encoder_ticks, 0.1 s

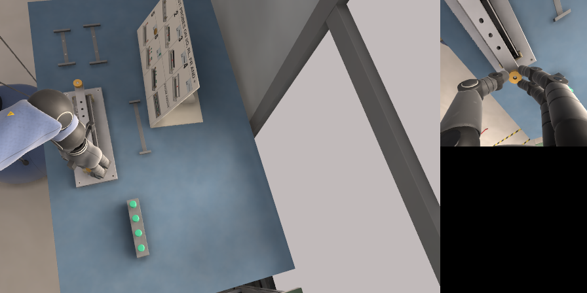R joints 122 60 -122 122 -79 11 164, 624 -394 963, -1 0 -100, 97 -26 0, 15, tips 0 -20 176, 15 17 177, -15 18 177. Torso joints 650. Base. Camera 876 -682 2002, 13 36 -93, 99 6 16
3432,2729,658,3431,1150,2169,3908,15,0,-20,176,15,17,177,-15,18,177,650,0,0,2048

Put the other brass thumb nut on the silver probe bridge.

3451,2722,632,3432,1165,2175,3879,19,0,-22,176,15,20,177,-15,21,177,650,0,0,2048
